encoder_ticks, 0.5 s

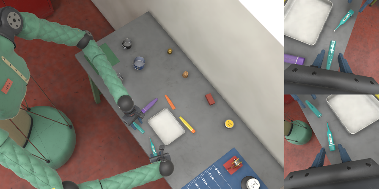R joints 53 25 -59 61 -95 83 -91, 896 -144 41, -22 45 -86, 90 44 0, 42. L joints 31 26 -52 101 -148 73 18, 762 15 43, 38 -27 -89, -58 -82 0, 43. Torso joints 893. Camera 794 -535 1949, -2 36 -93, 99 15 4
2649,2335,1374,2740,971,2997,1011,42,2404,2339,1455,3194,358,2879,2248,43,893

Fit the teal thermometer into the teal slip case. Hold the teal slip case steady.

2640,2324,1367,2721,965,2981,999,42,2398,2329,1449,3165,343,2851,2246,43,893
